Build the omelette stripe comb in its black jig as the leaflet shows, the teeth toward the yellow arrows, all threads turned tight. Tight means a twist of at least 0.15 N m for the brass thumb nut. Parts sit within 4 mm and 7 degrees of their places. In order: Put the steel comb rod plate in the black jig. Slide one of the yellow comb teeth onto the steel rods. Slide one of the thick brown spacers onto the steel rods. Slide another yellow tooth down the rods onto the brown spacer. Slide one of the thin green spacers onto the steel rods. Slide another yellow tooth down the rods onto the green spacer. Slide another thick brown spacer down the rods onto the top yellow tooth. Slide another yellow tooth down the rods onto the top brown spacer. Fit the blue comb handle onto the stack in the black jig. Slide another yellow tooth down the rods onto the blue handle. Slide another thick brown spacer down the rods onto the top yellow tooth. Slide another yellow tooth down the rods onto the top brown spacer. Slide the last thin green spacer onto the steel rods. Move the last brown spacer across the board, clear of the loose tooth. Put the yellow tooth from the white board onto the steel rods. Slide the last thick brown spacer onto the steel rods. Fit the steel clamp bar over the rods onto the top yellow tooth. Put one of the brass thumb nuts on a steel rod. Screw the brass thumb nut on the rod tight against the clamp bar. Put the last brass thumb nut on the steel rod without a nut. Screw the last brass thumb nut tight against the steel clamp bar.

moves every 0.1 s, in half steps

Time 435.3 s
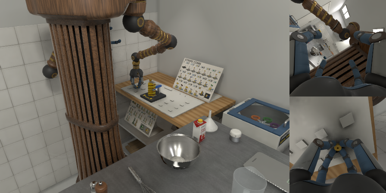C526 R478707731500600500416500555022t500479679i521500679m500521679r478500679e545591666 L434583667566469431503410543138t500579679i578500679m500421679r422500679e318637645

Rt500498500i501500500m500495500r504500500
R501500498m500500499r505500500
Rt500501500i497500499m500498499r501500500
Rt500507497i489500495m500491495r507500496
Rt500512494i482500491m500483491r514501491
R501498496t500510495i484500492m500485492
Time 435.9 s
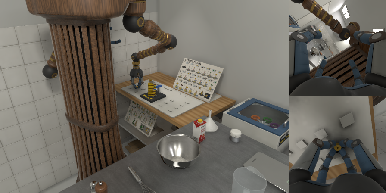C526 R478707731500600500416500555020t500479679i520500679m500519678r481499678e545591666 L434583668566469431503410543138t500579679i578500679m500421679r422500679e318637645

hold
R502498497r512501493
hold
hold
hold
R500484497
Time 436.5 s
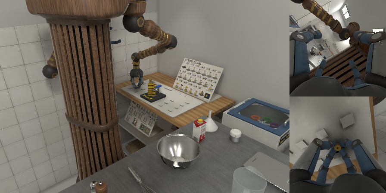C526 R478707730500600500416500555019t500480678i520500679m500518678r481499678e545591665 L434583668566469431503410543138t500579679i578500679m500421679r422500679e318637645

R501466496
R508450486500496500500
R517440475500492500500e535462492
R529436457499484502500t500510495i484499491m499485492r513501493e549456480
R539438441499478502500t500511494i482499490m499483490r515501492e559454467
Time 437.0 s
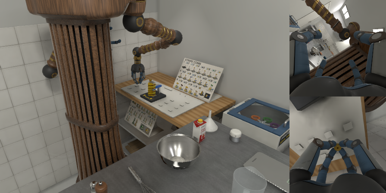C526 R482692724500600501412500547019t500480678i520501679m500518678r481499678e554583662 L434583668566469431503410543138t500579679i578500679m500421679r422500679e318637645

R543440432498476499500t500512493i480499489m499481489r517501491e561454461
R544438431498476499500t500513493i479498488m499480488r518502490e561450459
R544438431497476500500e559446455
R545438433497476500500e556444452
R545438433497476500500e551442451
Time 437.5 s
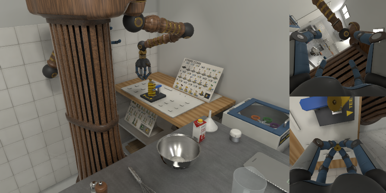C526 R495675706500600501403500526018t500480678i519501678m500518678r481499678e572568649 L434584667566469431503410543138t500579679i578500679m500421679r422500679e318636645

R543440432497474500500e549442447
R546444429497474500500e545444443
R548452426497474500500e545442436
R551462423497472500500e542446431
R552472421497470500500e537452427
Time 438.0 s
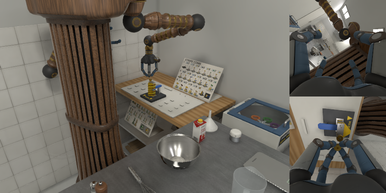C526 R508662686500600500400500500018t500480678i519501678m500518678r481499678e585553632 L434583667566469431503410543138t500579679i578500679m500421679r422500679e318636645

R546484429499474502500e529462431
R537494440500480500500e522470443 Le505504504
R525504461498486499500
R510514480
R504512495498498499500t499511494i483497490m500483491r515503492
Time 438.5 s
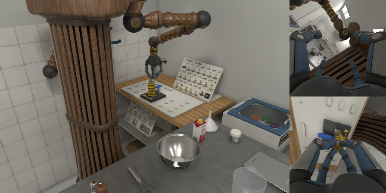C526 R515663674500600500401500486018t500480678i519501678m500518678r481499678e590547618 L435583667566470431503410543138t500579679i578500679m500421679r422500679e319637645

R501508498t499508496i486497492m500486493r512503494
hold
R498500496t499509496r512503494
Rt499509495
hold
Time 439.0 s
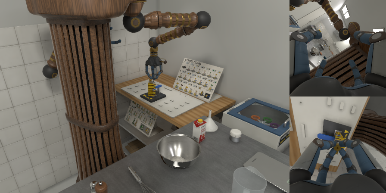C526 R515664674500600500401500486019t500480678i519500678m500518678r481500678e590547619 L435583667566470431503410543138t500579679i578500679m500421679r422500679e319637645

hold
hold
R497498500
R497498500
hold
hold
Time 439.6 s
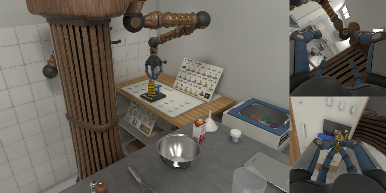C526 R515664675500600500401500486019t500480678i519500678m500518678r481500678e590547619 L435583667566470431503410543138t500579679i578500679m500421679r422500679e319637645

R498502499
R496506499
R496508499502500501500
R497508498
R498510496
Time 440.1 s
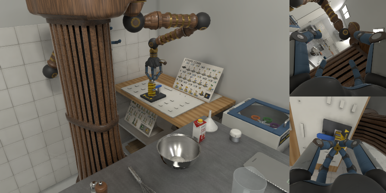C526 R515666675499600500401499486019t500480678i519500678m500518678r481500678e590549619 L435583667566470431503410543138t500579679i578500679m500421679r422500679e319637645

R500510497
R498508499t499509496m499485492r512502494
R498508499
R498508499
R498508499
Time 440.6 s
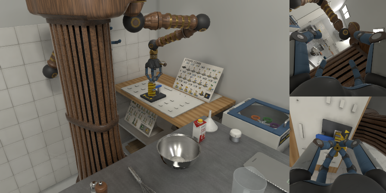C526 R515668675499600500401500486019t500479679i519500678m500518678r481500678e590551619 L435583667566470431503410543138t500579679i578500679m500421679r422500679e319637645

R498510499t499509495
R498510499
R498506499
R498498499t499510495i484498492m499484491r513502493
Rt499510495i483498491m499483491
Rt499510494m499483490
